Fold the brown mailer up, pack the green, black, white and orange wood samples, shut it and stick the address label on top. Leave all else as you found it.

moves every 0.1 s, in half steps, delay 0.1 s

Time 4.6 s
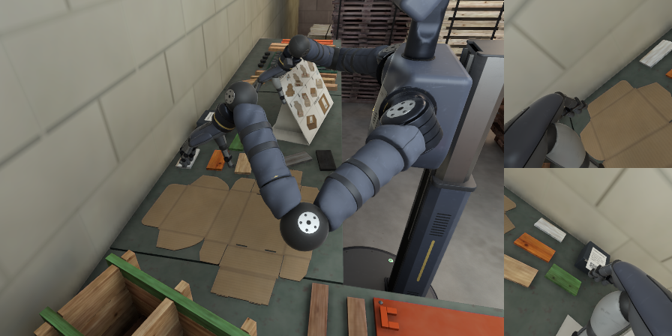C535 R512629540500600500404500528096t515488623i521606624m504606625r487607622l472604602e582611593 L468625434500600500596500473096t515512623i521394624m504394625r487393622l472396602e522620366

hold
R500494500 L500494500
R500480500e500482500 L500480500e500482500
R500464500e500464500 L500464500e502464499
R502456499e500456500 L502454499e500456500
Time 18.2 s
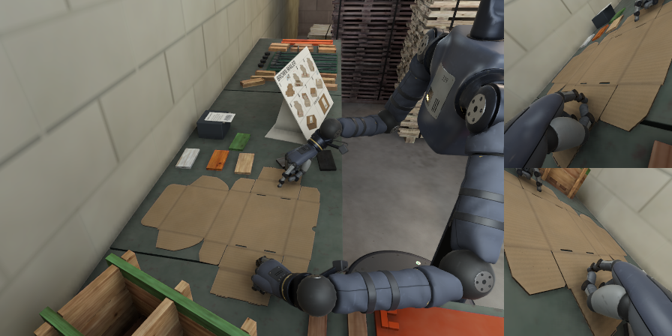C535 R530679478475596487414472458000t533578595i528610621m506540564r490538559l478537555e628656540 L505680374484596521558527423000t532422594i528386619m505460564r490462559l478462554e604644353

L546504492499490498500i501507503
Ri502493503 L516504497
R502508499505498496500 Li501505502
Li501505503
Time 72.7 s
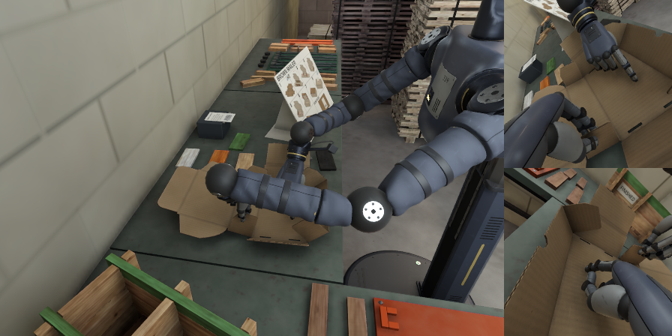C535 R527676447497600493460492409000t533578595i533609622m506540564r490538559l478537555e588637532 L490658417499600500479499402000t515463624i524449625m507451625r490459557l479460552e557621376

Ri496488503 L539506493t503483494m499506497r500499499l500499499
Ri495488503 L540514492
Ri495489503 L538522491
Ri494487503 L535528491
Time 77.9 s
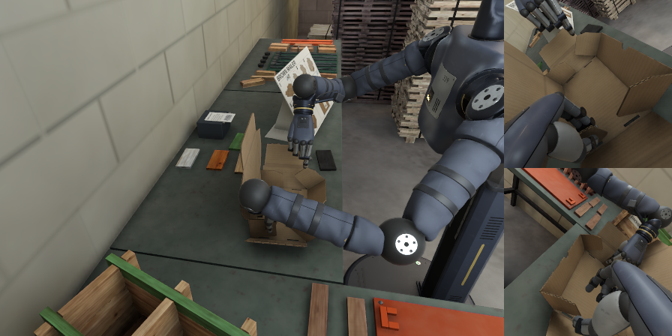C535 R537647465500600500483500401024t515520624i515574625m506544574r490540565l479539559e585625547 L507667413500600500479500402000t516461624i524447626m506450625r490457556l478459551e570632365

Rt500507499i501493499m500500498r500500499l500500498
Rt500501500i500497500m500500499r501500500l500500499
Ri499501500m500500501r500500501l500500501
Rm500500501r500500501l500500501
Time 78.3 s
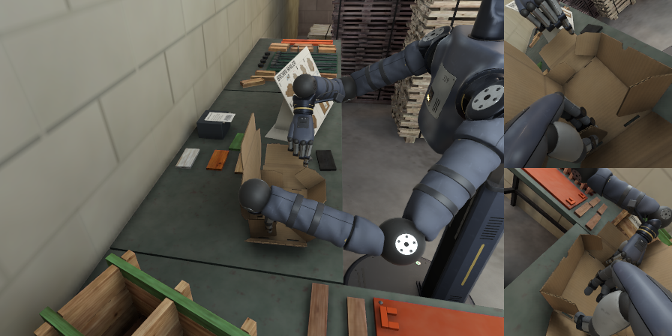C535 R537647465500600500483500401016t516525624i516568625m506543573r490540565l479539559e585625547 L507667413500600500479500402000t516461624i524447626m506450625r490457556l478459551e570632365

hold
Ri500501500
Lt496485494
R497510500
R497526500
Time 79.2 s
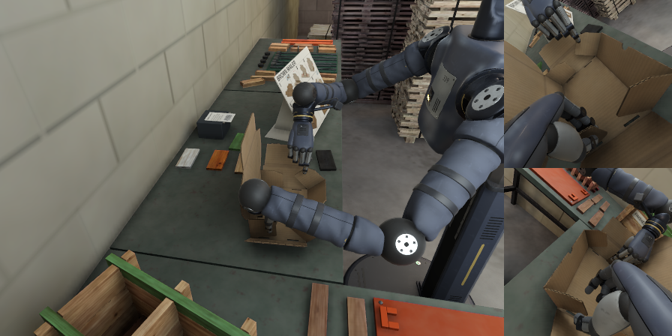C535 R537654465500600500484500401020t515523624i515572625m506543574r490540566l478539560e587628547 L507667413500600500479500402000t516461624i524447626m506450625r490457556l478459551e570632365

R497532500
hold
hold
Rt500504500i500496500
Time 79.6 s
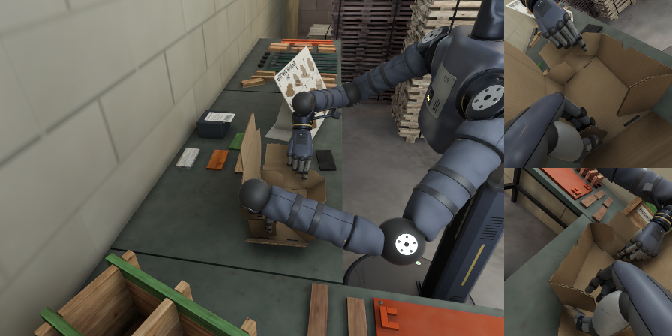C535 R537661465500600500483500401020t515523624i515572625m506543574r490540566l478539560e589630547 L507667413500600500479500402000t516461624i524447626m506450625r490457556l478459551e570632365

Rt500505500i500495500
hold
Rt500504500i500495500
Rt500504500i500495500
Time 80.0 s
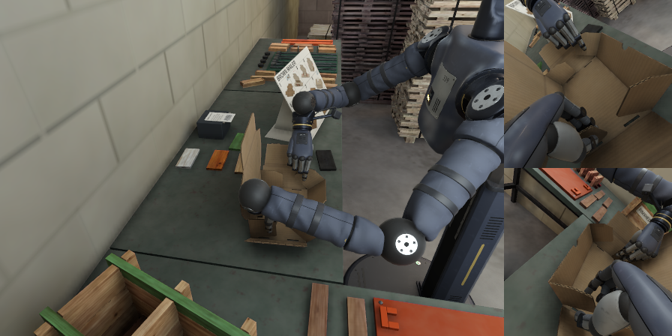C535 R537660465500600500483500401014t515527624i515568625m506543574r490540566l478539560e589630547 L507667413500600500479500402000t516461624i524447626m506450625r490457556l478459551e570632365

Rt499504500i500495500
Rt499504500i500495500
Rt499504500i500495500
Rt500504500i500495500
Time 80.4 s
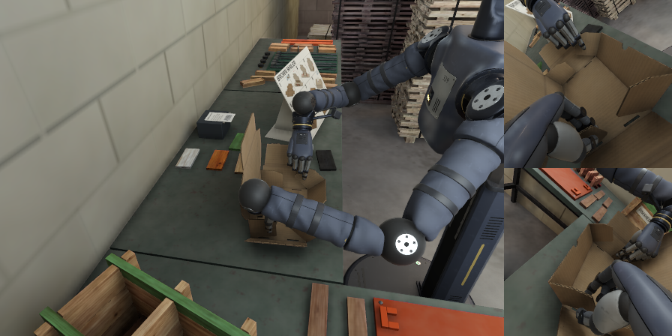C535 R537660465500600500483500401007t515531624i515563626m506543574r490540566l478539560e589630547 L507667413500600500479500402000t516461624i524447626m506450625r490457556l478459551e570632365

Rt500504500i500494500
Rt501504500i501494500
Rt500504500i501494500 Lt495486494
Rt500505500i501495499
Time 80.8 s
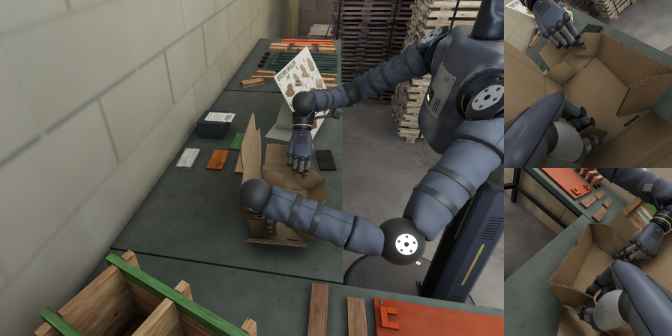C535 R537660465500600500483500401000t515536624i516556626m506543574r490540566l478539560e589630547 L507667413500600500479500402000t516461624i524447626m506450625r490457556l478459551e570632365

Rt500505500
Rt500503498i500495498
R500502500t501508497i502490497m500500498r500500498l500500498
Rt501512495i502485495m500500497r500500497l501500497
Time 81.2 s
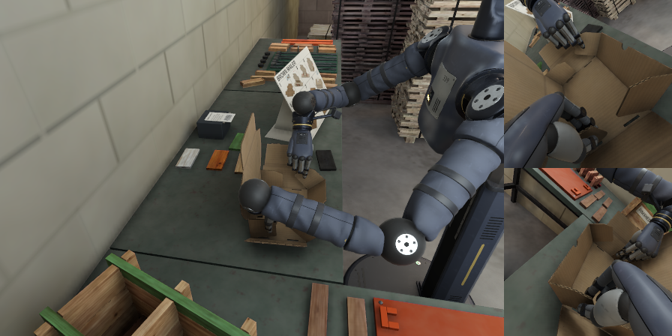C535 R537660465500600500483500401000t515539625i516554626m506543574r490540566l478539560e589630547 L507667413500600500479500402000t515462623i524448625m506450625r490457556l478459551e570632365

Rm500500497
Rt501513496m500500497r500500497l501501497
Rt501513495m500500497r500500497
R496502501m500500497l500500498
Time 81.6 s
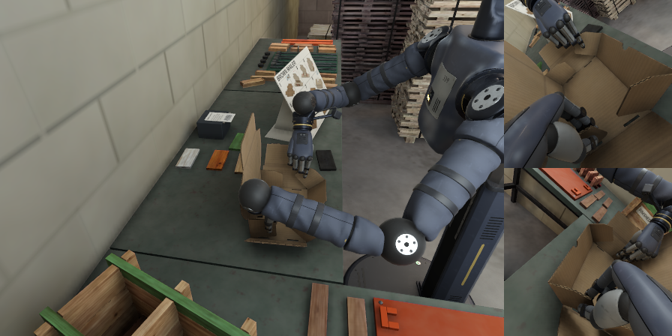C535 R537660465500600500483500401000t515538624i517551626m506543570r490540563l479539557e589630547 L507667413500600500479500402000t515462623i524448625m506450625r490457556l478459551e570632365

R490504501499506498500m500500497r500500497l500500498
R482508500496514495500
R476512502495518491500m500500497r500501497l500501498
R474514504494520490500
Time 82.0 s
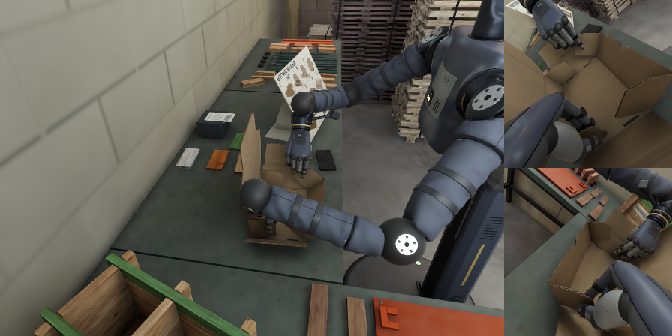C535 R536661465502600498478499402000t515538624i517551626m506543567r490540559l479540554e589631546 L507667413500600500479500402000t515462623i524448625m506450625r490457556l478459551e570632365

R474516507492522491500
R474520507493522492500t502513496i502488495m500501498r500501498l500501498
R476522505493522492500
R480522504493522492500
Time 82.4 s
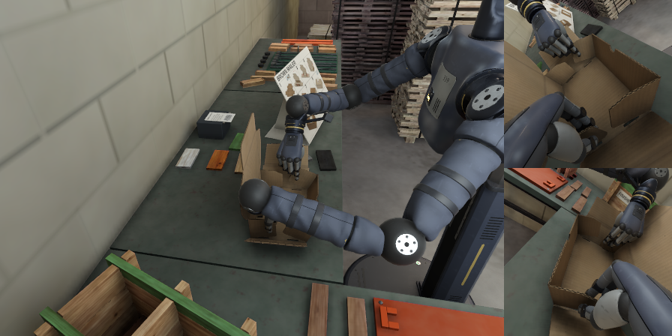C535 R531664466508599492463496407000t514538624i517551625m506544564r490541557l478541552e590632545 L507667413500600500479500402000t515462623i524448625m506450625r490457556l478459551e570632365

R483520504496518493500m500501499r499502499
R485518505495516494500
R489516502496512495500
R491516502497510497500
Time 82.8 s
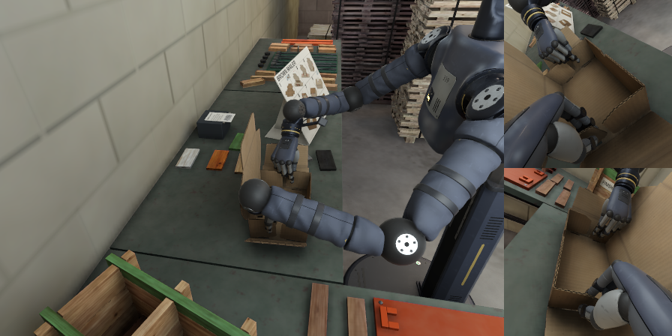C535 R527667466512598486450494414000t514538624i517550625m506545563r490543556l478542551e591634544 L507667413500600500479500402000t515462623i524448625m506450625r490457556l478459551e570632365

R493514501
R494514500
R496514498t505514495i502489496
R496512495
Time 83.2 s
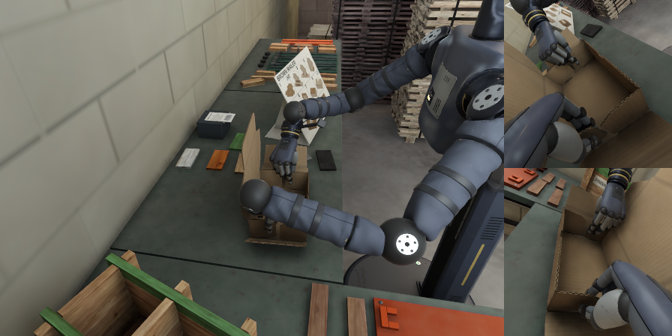C535 R526668466512598485446493416000t513538624i517550625m506545563r489543555l478541550e592635544 L507667413499600500479500402000t515462623i524448625m506450625r490457556l478459551e570632365

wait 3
Lt498493498i499505498m500502499
L496504501t500499500i500501500m500501500
Lt500501500i500498500m500498500
L497498500t500502500i500497500m500497500
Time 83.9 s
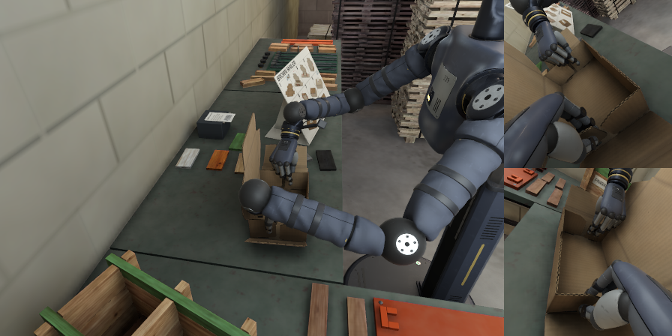C535 R526668465512598485446493416000t514539624i517551625m506545563r489543556l478541550e592635543 L507667413499600500479500402000t515463624i524448626m506450625r490457556l478459551e570632365

L504468499t499503500i500496500m500496500
L511434498t500508500i500490500m500488500r500501502l500501501
Rt506513496 L514420498t500516500i500482500m500482500r500503503l501503503
L513424491502500499500t500523500i500477500m500475500r500502506l501502505e493472474
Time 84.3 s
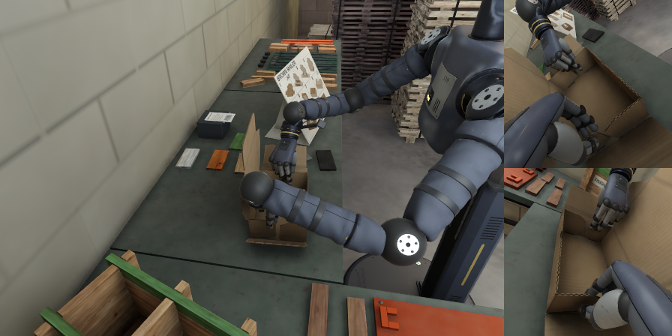C535 R526668465512598485446493416000t514539624i517551625m506545563r489544556l478541550e591635543 L509659413500600500479500402008t515467624i524443626m506445625r490458556l478459551e570630364

L503444455509492498500t500522500i500478500m500478500e511468448
L496468419517482498500t500513500m500484500r500500503
L494478402521478497500t500505500r500500502l500499503
Rt507514495 L495480399521478497500m501497500r500500502
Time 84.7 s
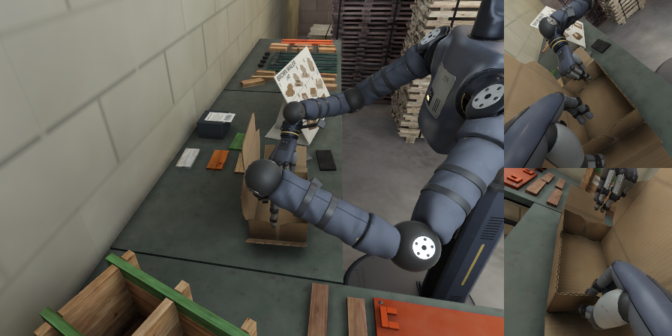C535 R526668465512598484446493416000t514539624i517551625m506545563r489543556l478541550e591635543 L510646404500600506485506401059t515491624i524417626m506417625r490460562l479461556e573625354

L494482402520478499500r500500502l500500502
L494486405520478499500r500500502l500500501
L493496403520478499500r500500502l500500501
R500512500 L490508406517480498500l501500501
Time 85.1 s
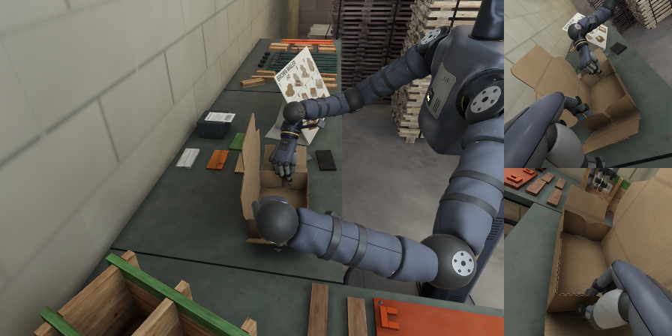C535 R526668465512598485446493416000t514539624i517551626m506545563r489544556l478541550e591635543 L510642382498597522502523403062t515492624i524415626m507415625r490460564l478460558e582623344

L489522423510488499500
L490534445
L494548471
L496556493
